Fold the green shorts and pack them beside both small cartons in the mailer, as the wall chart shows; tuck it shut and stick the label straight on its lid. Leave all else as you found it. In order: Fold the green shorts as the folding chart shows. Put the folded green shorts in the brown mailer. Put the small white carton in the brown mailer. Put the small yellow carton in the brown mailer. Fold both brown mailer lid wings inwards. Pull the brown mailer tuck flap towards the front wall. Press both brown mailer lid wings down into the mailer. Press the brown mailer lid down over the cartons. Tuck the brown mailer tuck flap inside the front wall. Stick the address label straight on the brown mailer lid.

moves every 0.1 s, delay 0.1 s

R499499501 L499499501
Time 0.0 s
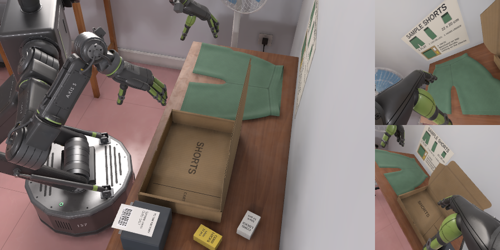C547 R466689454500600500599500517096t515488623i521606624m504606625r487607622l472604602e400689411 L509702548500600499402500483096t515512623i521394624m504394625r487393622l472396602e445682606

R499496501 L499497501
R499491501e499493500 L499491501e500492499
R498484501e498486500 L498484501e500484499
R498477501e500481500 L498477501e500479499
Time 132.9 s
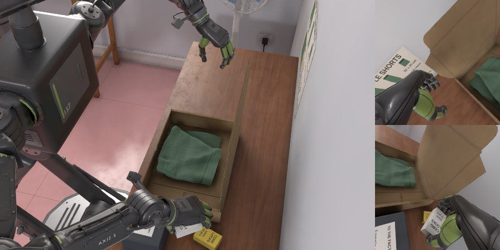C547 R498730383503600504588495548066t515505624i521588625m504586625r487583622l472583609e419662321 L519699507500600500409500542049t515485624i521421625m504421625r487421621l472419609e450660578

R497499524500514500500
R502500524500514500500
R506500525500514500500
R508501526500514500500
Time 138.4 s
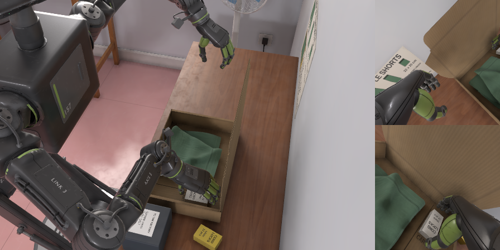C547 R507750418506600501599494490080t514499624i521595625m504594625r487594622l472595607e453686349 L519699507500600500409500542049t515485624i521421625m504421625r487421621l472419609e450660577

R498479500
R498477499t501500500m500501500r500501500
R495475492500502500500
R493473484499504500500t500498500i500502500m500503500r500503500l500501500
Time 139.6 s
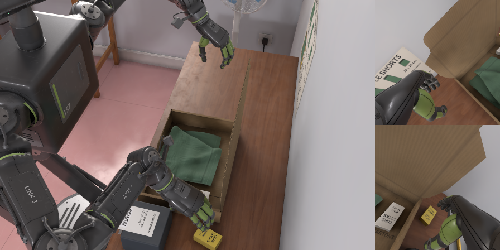C547 R501734389505600498593494463089t515494624i521599625m504599625r487599622l473596606e439675332 L519698507500600500409500542049t515485624i521421625m504421625r487421621l472419609e450660578

R515516489
R513515494500501500500
R510513497
R508511499
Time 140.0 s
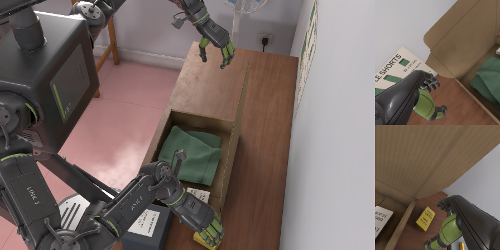C547 R508742384504600498591495459089t515494624i521599625m504599625r487599622l473596606e439678333 L520699507500600500409500542049t515485624i521421625m504421625r487421621l472419609e450660578

R506509500
R505507501
R503506502
R502505502
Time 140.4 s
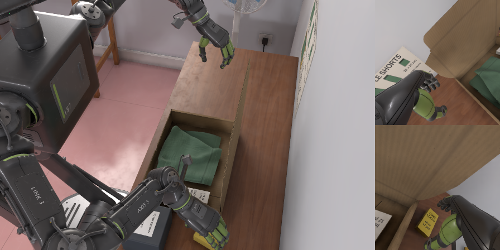C547 R512747384504600498591495459089t515494624i521599625m504599625r487599622l473596606e441680335 L519699507500600500409500542049t515485624i521421625m504421625r487421621l472419609e450660578

hold
hold
hold
R499501500
R500504500
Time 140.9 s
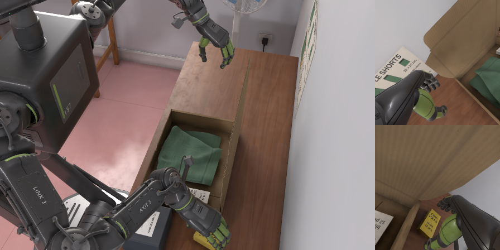C547 R512748385505600498591495459089t515494624i521599625m504599625r487599622l473596606e442681336 L519699507500600500409500542049t515485624i521421625m504421625r487421621l472419609e450660578

R500507500
R500508500t500501500l499503499
R499509500
R499508501
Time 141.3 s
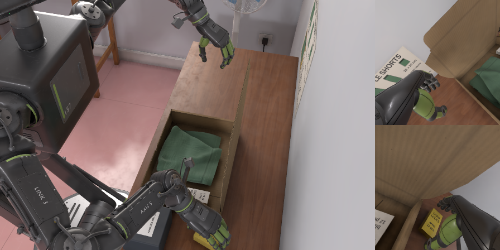C547 R513751385505600497591495459089t515495624i521599625m504599625r487599622l473596606e442683337 L519699507500600500409500542049t515485624i521421625m504421625r487421621l472419609e450660578

R499507500
R499505500
R499502500e502499501
Re503497501
